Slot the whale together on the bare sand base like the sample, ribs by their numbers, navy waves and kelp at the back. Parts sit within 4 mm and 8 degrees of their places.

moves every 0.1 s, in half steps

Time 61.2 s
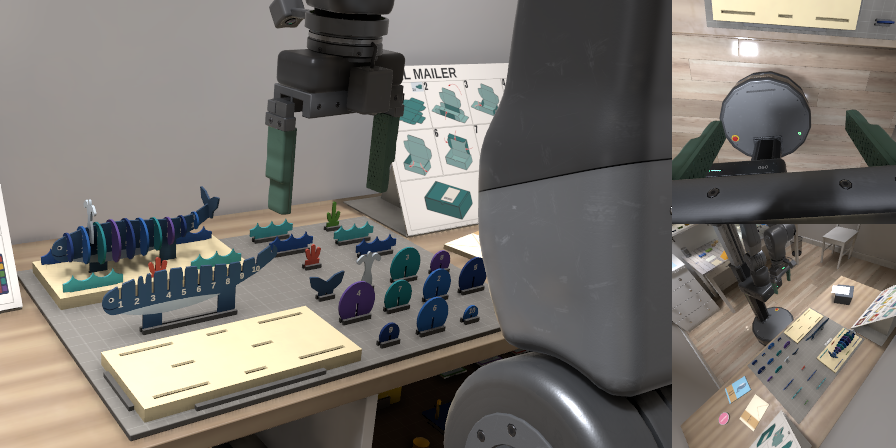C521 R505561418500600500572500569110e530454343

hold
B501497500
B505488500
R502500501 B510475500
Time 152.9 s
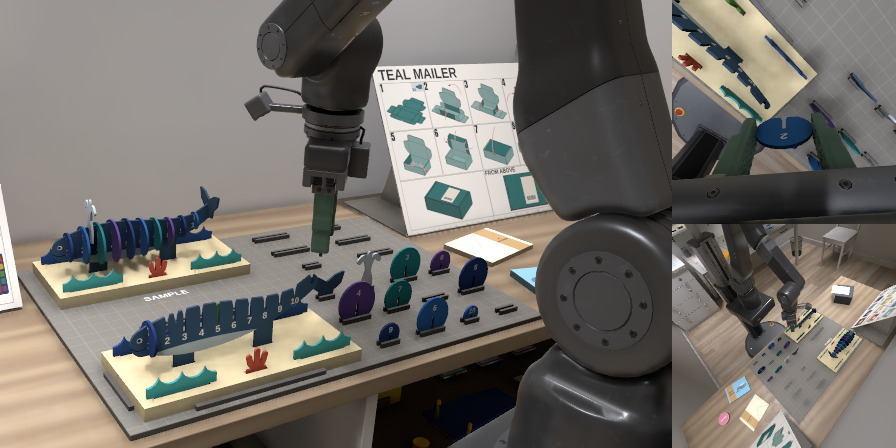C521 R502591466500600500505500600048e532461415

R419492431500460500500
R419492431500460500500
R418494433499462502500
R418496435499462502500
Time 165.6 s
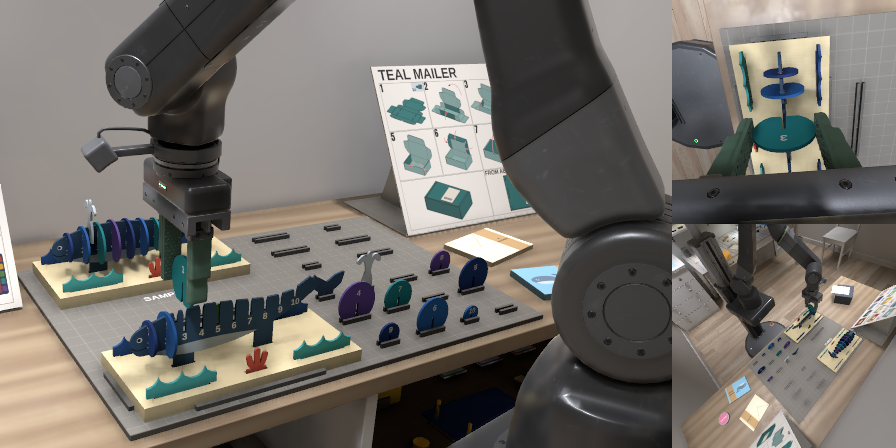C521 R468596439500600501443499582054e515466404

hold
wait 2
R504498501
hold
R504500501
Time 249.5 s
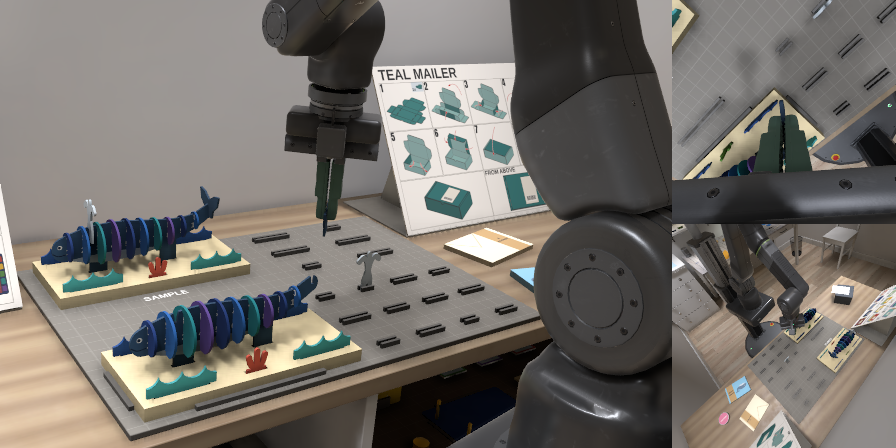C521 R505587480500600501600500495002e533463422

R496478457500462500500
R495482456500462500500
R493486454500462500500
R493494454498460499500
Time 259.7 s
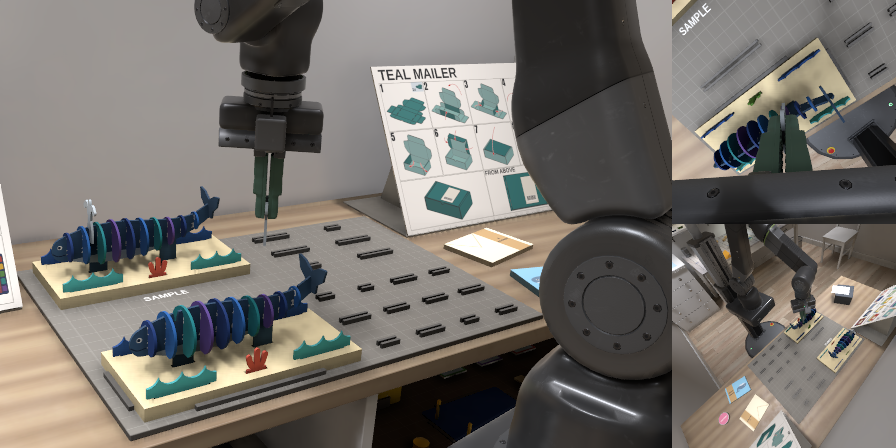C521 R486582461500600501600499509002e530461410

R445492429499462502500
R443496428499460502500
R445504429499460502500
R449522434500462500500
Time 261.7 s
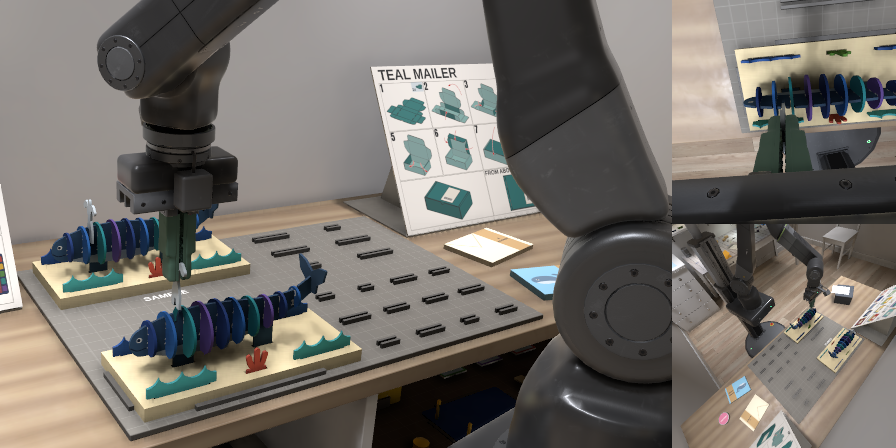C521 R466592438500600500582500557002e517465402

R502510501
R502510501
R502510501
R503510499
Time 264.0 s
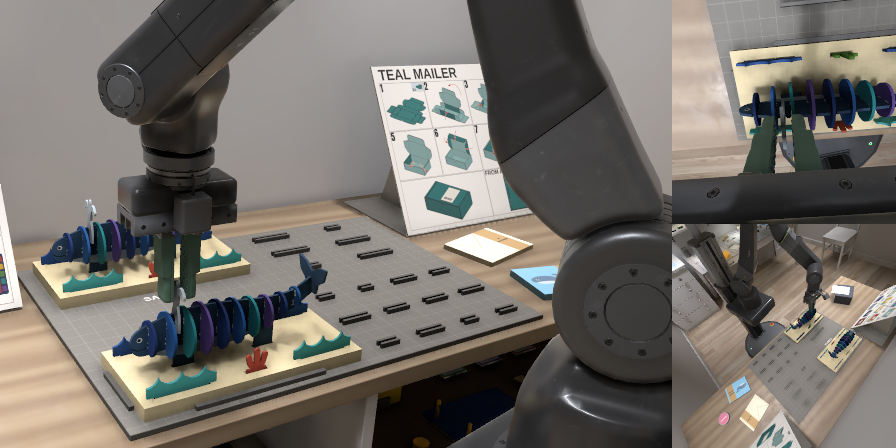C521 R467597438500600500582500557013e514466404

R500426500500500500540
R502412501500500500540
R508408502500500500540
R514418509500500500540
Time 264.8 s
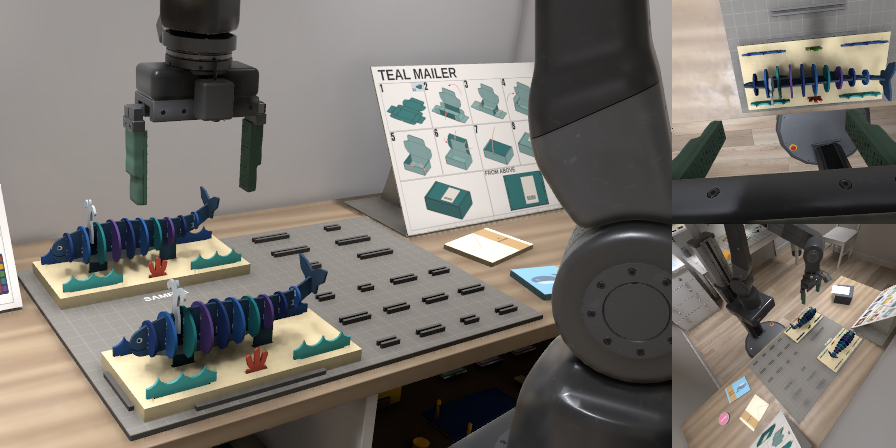C521 R470570441500600500582500557109e533458398

hold
hold
hold
hold
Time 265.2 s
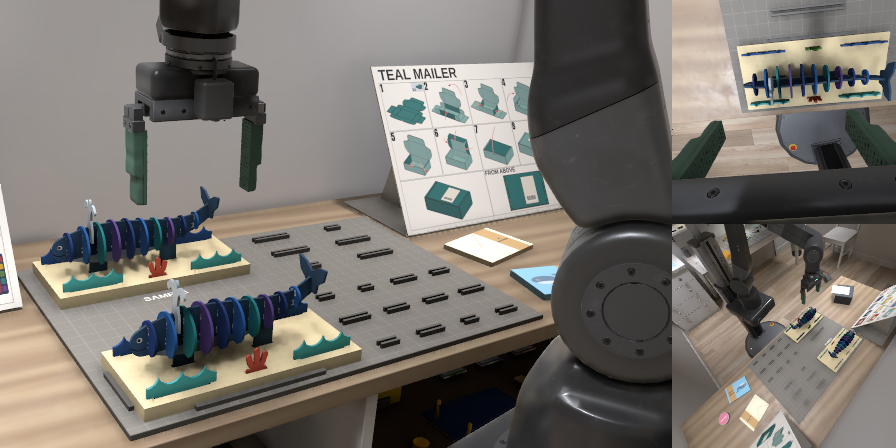C521 R470570441500600500582500557109e533458398

hold
hold
hold
hold
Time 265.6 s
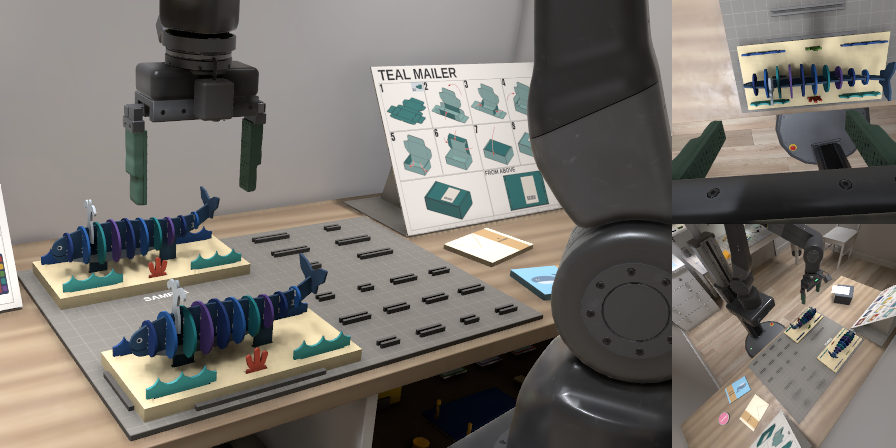C521 R470570441500600500582500557109e533458398

done
